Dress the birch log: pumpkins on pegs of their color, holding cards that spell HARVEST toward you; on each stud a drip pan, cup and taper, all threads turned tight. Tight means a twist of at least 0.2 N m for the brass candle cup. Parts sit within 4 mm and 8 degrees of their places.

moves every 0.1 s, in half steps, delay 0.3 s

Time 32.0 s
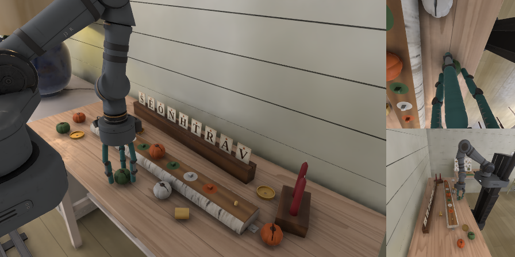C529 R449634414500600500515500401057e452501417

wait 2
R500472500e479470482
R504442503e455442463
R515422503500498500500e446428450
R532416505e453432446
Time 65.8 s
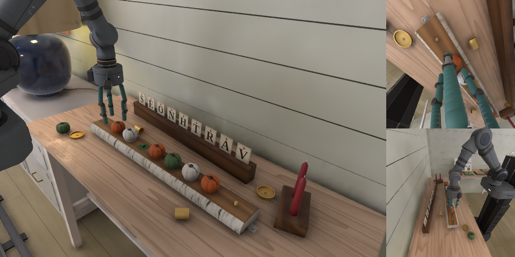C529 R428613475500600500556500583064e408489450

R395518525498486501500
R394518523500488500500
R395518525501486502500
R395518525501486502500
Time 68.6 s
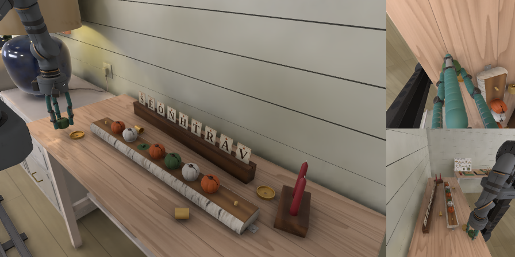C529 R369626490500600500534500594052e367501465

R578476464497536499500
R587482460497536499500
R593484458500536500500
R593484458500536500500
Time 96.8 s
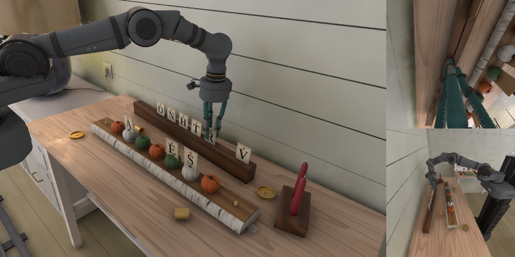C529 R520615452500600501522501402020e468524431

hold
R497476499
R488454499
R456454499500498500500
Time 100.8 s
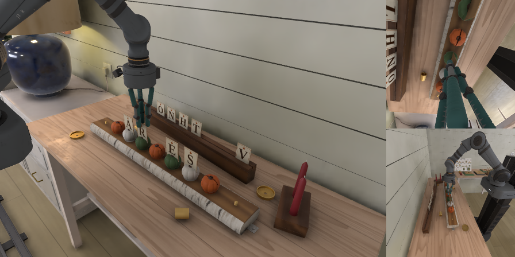C529 R462602448500600501529501404023e420491430

R604510537500504500500
R604512537502504499500
R603514540502504499500
R600518537502504499500
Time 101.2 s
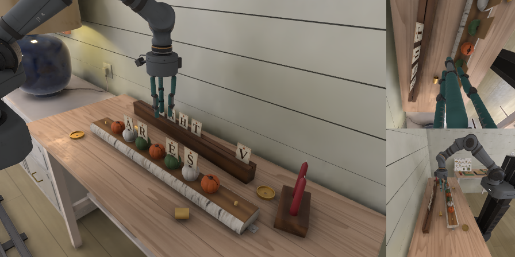C529 R481597455499600499526499403036e431494434

R582524530504504498500
R562528521
R532518512
hold
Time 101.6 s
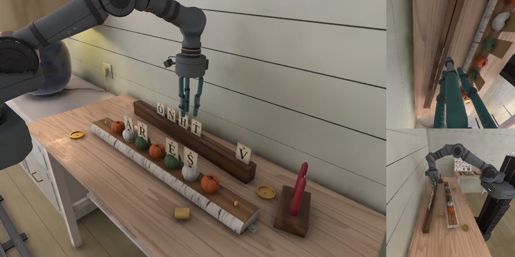C529 R502600463499600499523499403036e450507438

hold
R500500500
R503506501
R504524503
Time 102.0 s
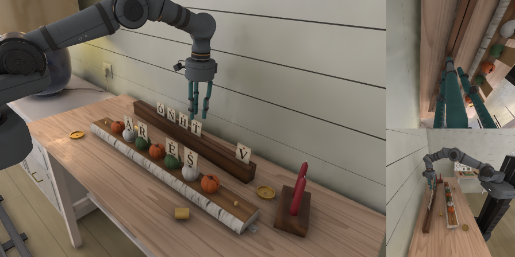C529 R508603465499600500522500402036e458515439

R502542504
R500548500e500534504
R499544498500500500471
R497532499
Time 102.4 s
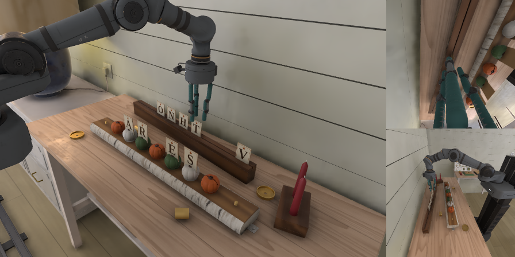C529 R508606465500600500522500402036e458516439

R499522498
R499512498
hold
hold
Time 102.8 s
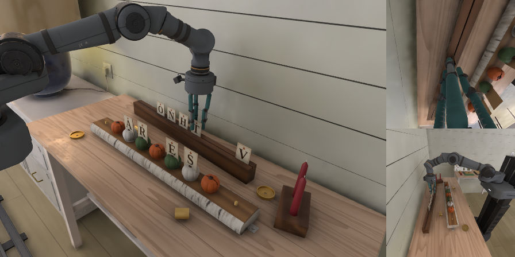C529 R508615465499600500522500402027e458522440

hold
hold
hold
R501476497
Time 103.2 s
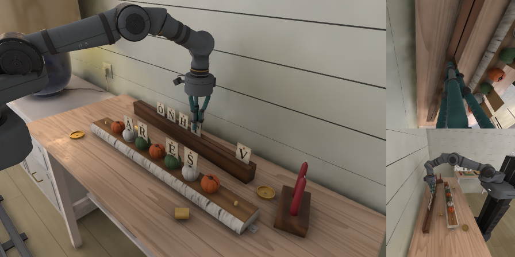C529 R508616465500600500522500402007e458523440

R503454489
R508454457500498500500
R511468424
R514480408500496500500
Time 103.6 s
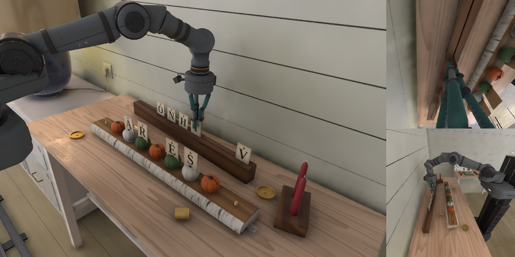C529 R508612465500600500522501402007e458521440

R515488406
R513490406
R515492406498498501500
R517492405498496501500
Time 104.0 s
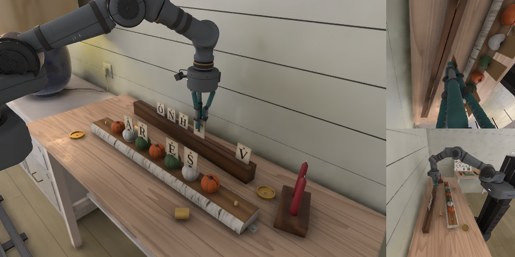C529 R511606448500600501524501403007e458513431

R516490403500496500500
R514492404
R515492406498498501500
R516492407498496501500e514498449
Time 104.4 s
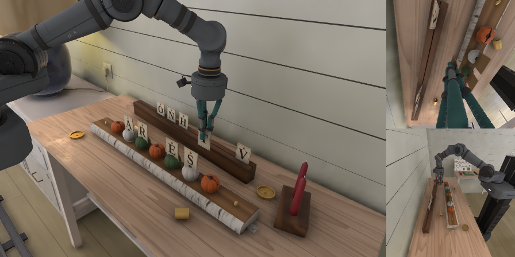C529 R514604427500600500526500404007e460508420

R515494410e512502450
R512504425500498500500
R509514445
R504512473
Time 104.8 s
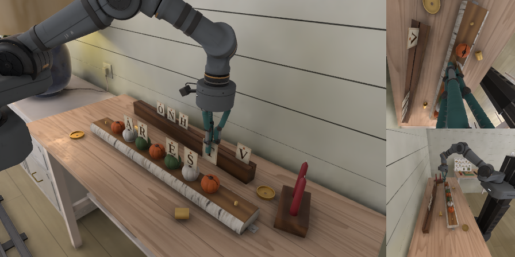C529 R517602408500600500528500404007e462505407

R501504493
hold
hold
hold
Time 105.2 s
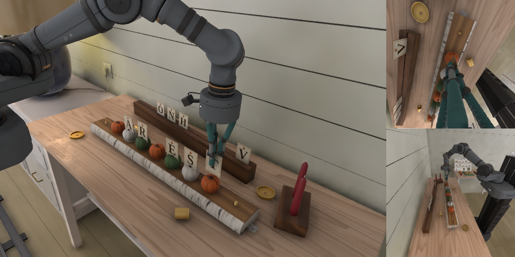C529 R519604396500600501529501404007e465506400

hold
R496510497
R492518493
R494520494
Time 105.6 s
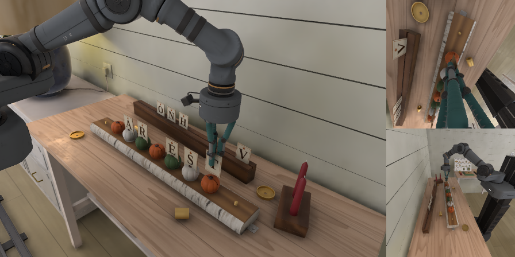C529 R518604396500600500529500404007e465506400

R498518496
hold
hold
R500500500
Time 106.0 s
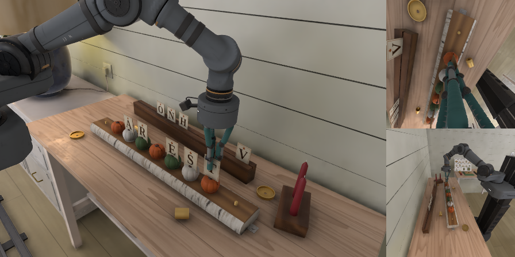C529 R517608395500600500529500404007e465507400

hold
R500502500
R500508500
R500512500500500500507
R500508500
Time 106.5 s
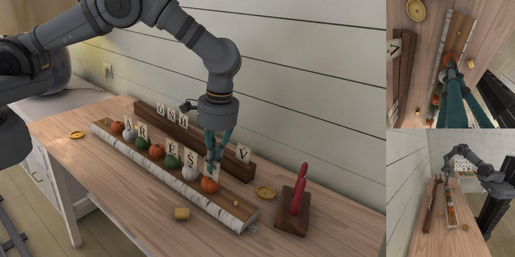C529 R517609395500600500529500404007e465508400

hold
R500500500
hold
hold
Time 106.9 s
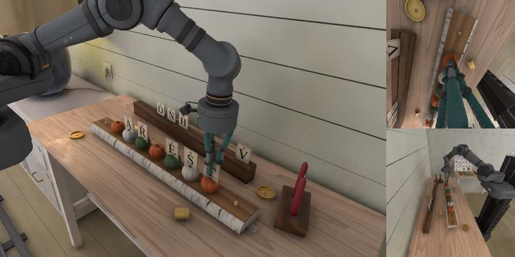C529 R517610395500600500529500404015e465509400

R500474500500500500511
R502448504
R513434516496500497500
R531436531492502493514
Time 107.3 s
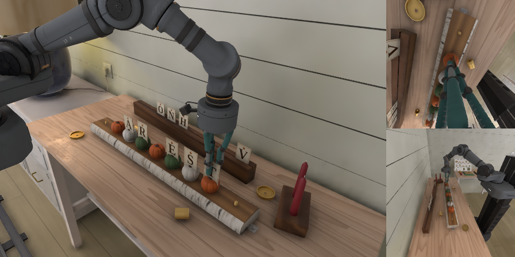C529 R517610395500600500529500404015e465509400

R546458552489504492500
R559482566488506491500
R566498571489506488500
R567506573490504490500
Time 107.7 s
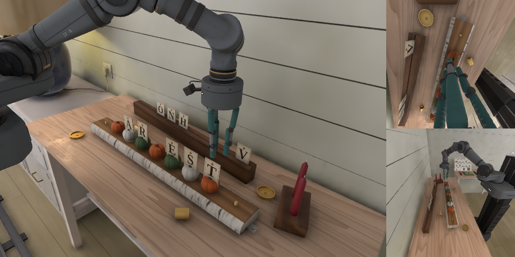C529 R522596400504600496528495404032e463503403

R563514570489504488500
R562522564490504485500
R545534549492502489500
R527540529495502491500
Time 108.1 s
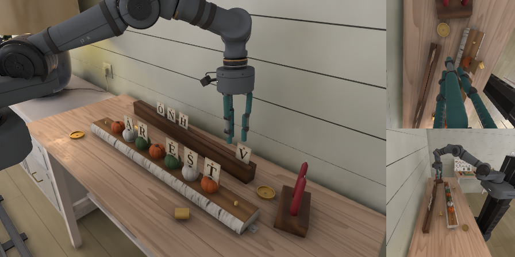C529 R536595415510599487524485404036e470511413

R515526510
R505508504
hold
hold
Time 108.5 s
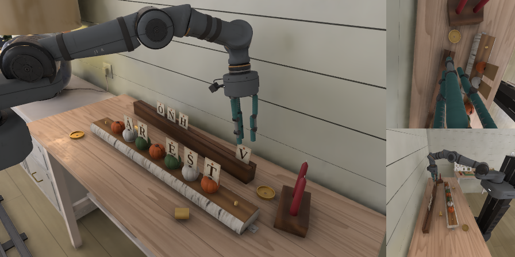C529 R544603424517597481520478405036e476523421

R504522500
R507544501
R504552500e506542503
R501544497500500500472e501532502
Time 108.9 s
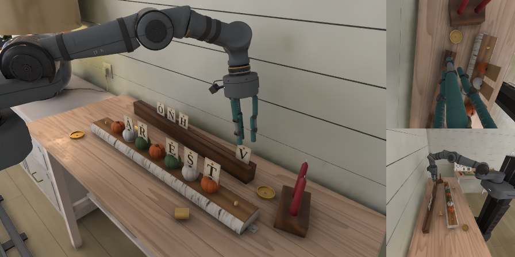C529 R545603425518597482520478404036e476524421

R496532497
R499520498
R500510500
R501504502
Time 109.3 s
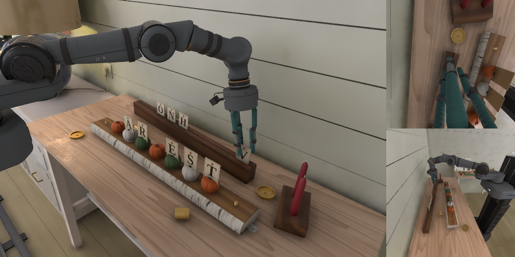C529 R545613425517597481520478404035e477531421

hold
R500500500500500500497
hold
hold
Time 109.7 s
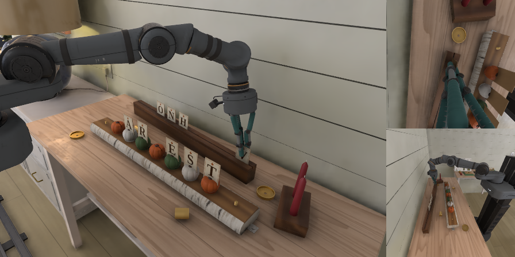C529 R545616425517597481520478404007e477533421

R496474502
R487450509500498500500
R457454530
R428470548500498500500
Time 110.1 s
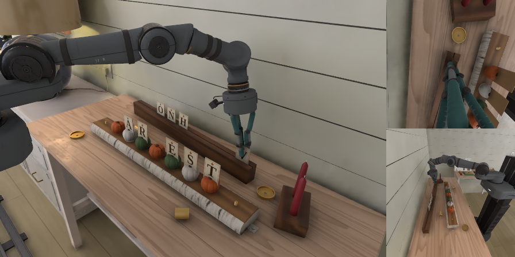C529 R545616425517597481520478404007e477533421

R414482560497496499500
R411488558e424466548
R408492548498498501500
R405490535
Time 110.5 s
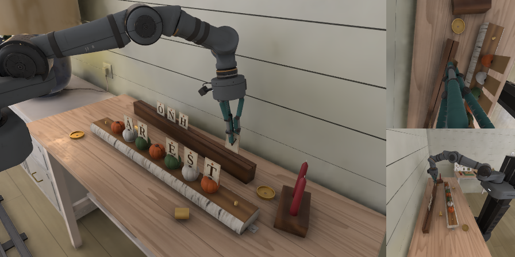C529 R537607430518597482521479405007e469522426

R400490522499498503500
R397490511499496503500
R397492494
R398490480498498501500
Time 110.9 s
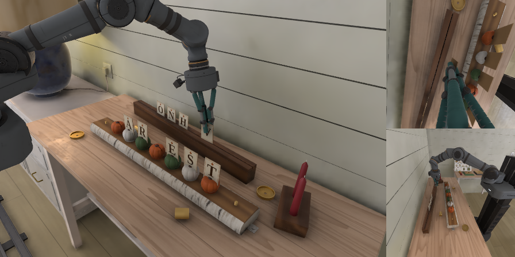C529 R514604442519597482523478405007e451513435

R399492473498498501500
R404494470498498501500
R422506474499498503500
R444514480
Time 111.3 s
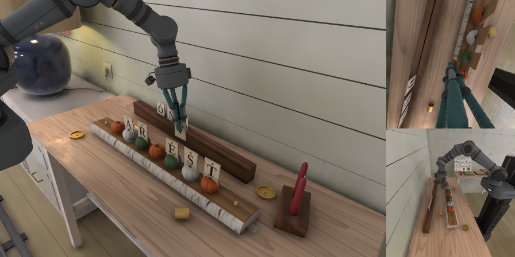C529 R491602440520597483526478406007e432502434

R472512490e480502497
R492504498498500501500
hold
hold
